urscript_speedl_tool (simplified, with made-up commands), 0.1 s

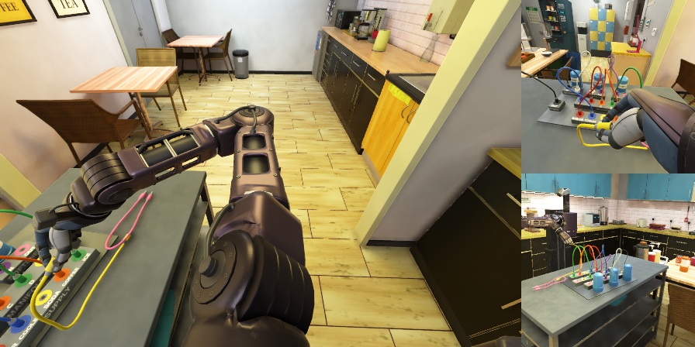R -362 359 168, -20 82 -54, -94 0 35, 3, tips 14 28 104, 14 50 105, 5 38 52, -9 36 47, -18 35 43. Base. Head -86 41. Camera 594, 0 66 75, 100 0 0

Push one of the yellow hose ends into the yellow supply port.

speedl(in_tool([0.000, 0.000, 0.000, 0.00, 0.00, 0.00]), a=5)
rq_move(255)
set_thumb([0.000, 0.000, 0.000])
set_index([0.000, 0.000, 0.000])
set_middle([0.000, 0.000, 0.000])
set_ring([0.000, 0.000, 0.000])
set_little([0.000, 0.000, 0.000])
set_base([0.050, 0.213, -0.21])
set_head([0.00, 0.00])
